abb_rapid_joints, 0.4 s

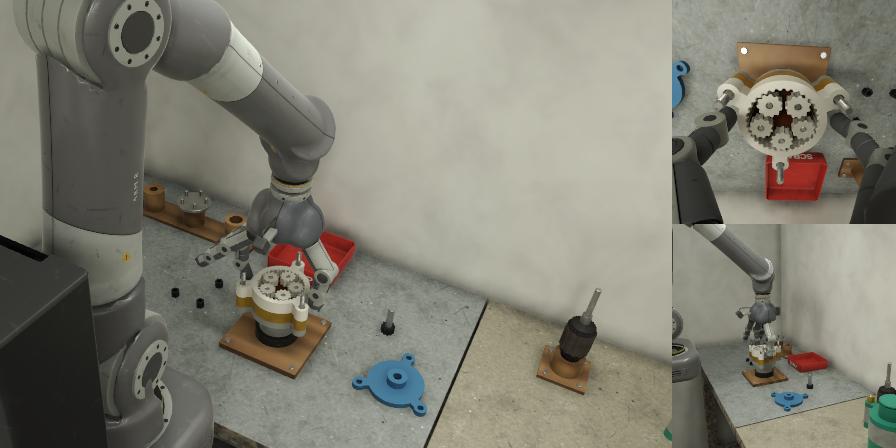R joints -4 -2 -14 134 -15 57 -115, 400 -56 119, 0 2 -100, 0 100 2, 102, tips 0 -64 176, 30 125 156, 0 61 178, -30 122 159. Torso joints 654. Camera -376 -415 853, 77 28 -58, 41 -90 11
MoveAbsJ [-3.9,-2.2,-13.7,133.8,-14.6,56.7,-115.4], vmax, fine, tool0;
g_MoveTo 101.9;
Set_thumb [0.0,-63.7,176.3];
Set_index [30.3,125.2,156.5];
Set_middle [0.0,61.5,178.0];
Set_ring [-30.3,122.3,159.1];
Set_torso [653.8];

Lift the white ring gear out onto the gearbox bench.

g_MoveTo 90.4;
Set_thumb [0.0,-58.7,176.3];
Set_index [30.3,124.5,156.7];
Set_middle [0.0,54.0,178.0];
Set_ring [-30.3,125.2,156.3];
